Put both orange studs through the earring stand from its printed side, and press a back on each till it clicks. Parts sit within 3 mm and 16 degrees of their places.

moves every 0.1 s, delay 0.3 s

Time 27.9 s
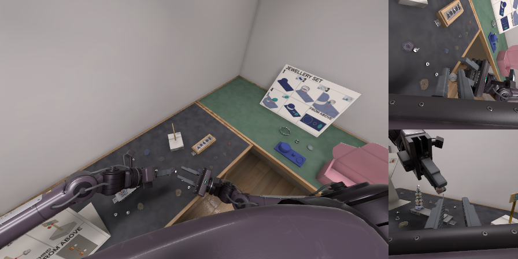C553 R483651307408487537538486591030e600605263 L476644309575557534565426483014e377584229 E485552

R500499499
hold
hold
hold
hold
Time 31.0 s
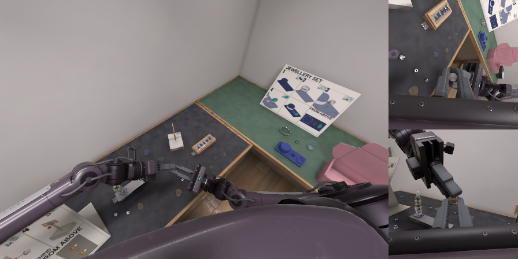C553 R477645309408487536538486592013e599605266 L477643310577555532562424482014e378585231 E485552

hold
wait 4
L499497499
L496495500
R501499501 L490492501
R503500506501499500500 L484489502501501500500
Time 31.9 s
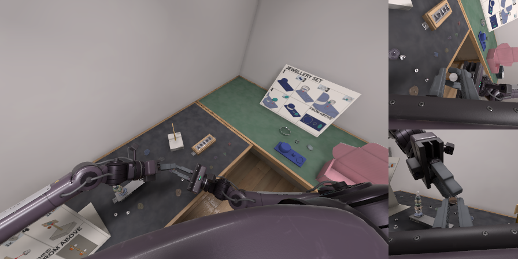C553 R477645309408487536538486592013e599605266 L477643310577555532562424482025e377585231 E485552

R508500515501499498500 L475491502503503502500
R513500527502499497500 L465496501505506505500
R517501537502498496500 L458501499506509507497
R521501544503497495500 L453506497507511508500
R522500547503497495500 L450507497508512509500
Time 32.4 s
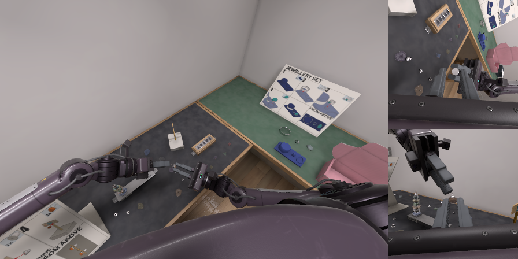C553 R480645316407489535536483592013e601603269 L465639312576557531564427476025e374578228 E485552

R521501547503498495500 L448505497509512510500
R516501544504497493500 L448503496509512510500
R509501540505496491500 L448502496508512509500
R500501536507495489500 L448501497508512509500
R491502531508494487500 L449501497509512509500
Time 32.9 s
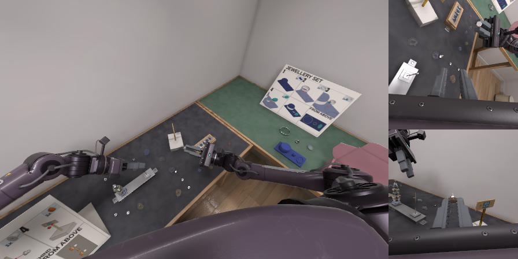C553 R490646339405495530530476592013e601597278 L439642311572564525567443453022e371570224 E485552

R486503529508493485500 L449502497509512510500
R485503528509493484500 L450505497509512510500
R485503528509493484500 L454512497508512509500
R485503527509493485500 L458521498508512510500
R486503527508493485500e470480532 L463530498509512510500
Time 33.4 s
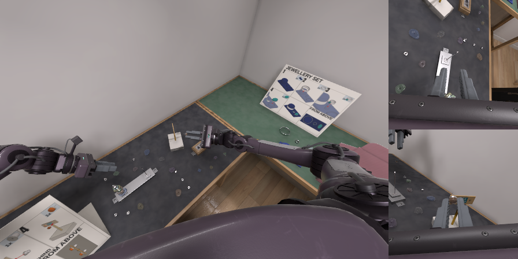C553 R487648360403518518509456589013e594591294 L407644310565573520561466428022e370565224 E485552

R487502526508493486500e468476532 L466537498509512510500
R489501522507495488500e470479526 L468538499509511509500
R493501515505497491500e477486517 L470536499508511509500
R497499508503498495500 L476529498507509508500
R501499502 L484520498505506506500
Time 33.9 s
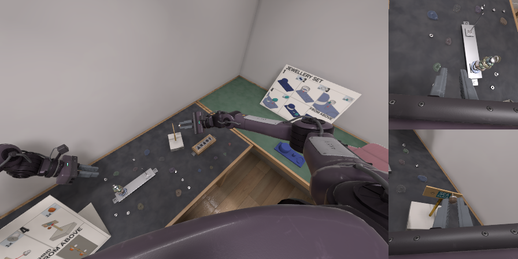C553 R479650374409539511486444582013e579580310 L388659309557580519548487413022e372569233 E485552

L492511498503503504500
L497503499
hold
R500499499
hold
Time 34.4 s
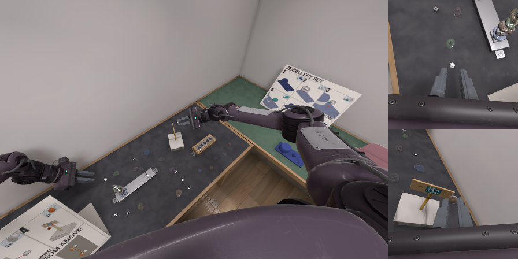C553 R478650377411545510480443579013e577578312 L377672309551583521537500407022e374571238 E485552

hold
hold
R502498498 L503498498
hold
L503498499
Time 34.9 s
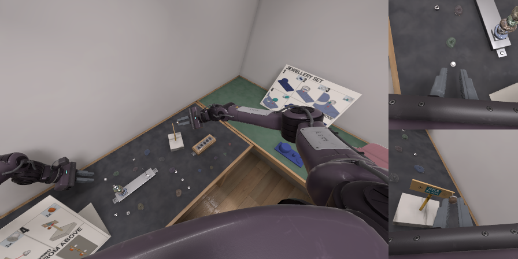C553 R478650377411545510480443579013e577578312 L377672309551584521538500407022e374571238 E485552

R502499499
hold
hold
R501499499 L504501500e501498507
L507505501e501500510
L510509503500501500500e504503511
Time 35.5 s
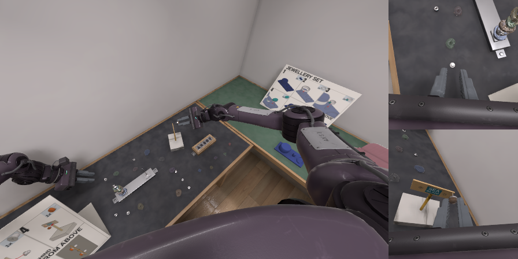C553 R478650377411545510480443579013e577578312 L378671309551584521538500407022e374571237 E485552

L513513504e505505513
L515514506500500501500e505505513
L513514504e505505512
L510513502e505506513
L505511501
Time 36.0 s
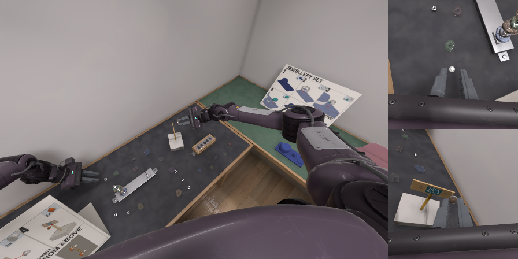C553 R478650377411545510480443580013e577578312 L382676311551584520537500407022e375571241 E485552

L503509500
L501507499
L501504499e503502508
L502503499e503499508
Le502500507
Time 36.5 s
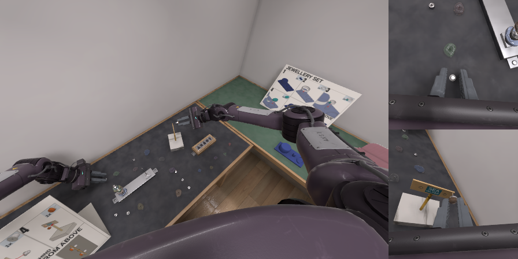C553 R478650377411545510480443579013e577578312 L385684312551584520537500407022e377574244 E485552

L501499499
hold
L501499498500500500478
hold
L501499499
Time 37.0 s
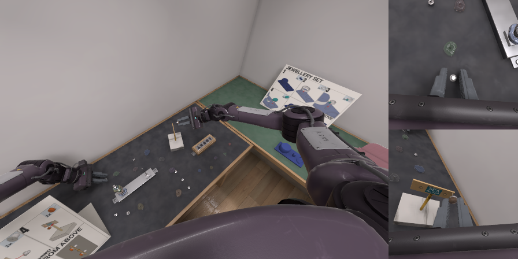C553 R478650377411545510480443579013e577578312 L385685312551584520537500407022e377573245 E485552

hold
hold
hold
hold
hold
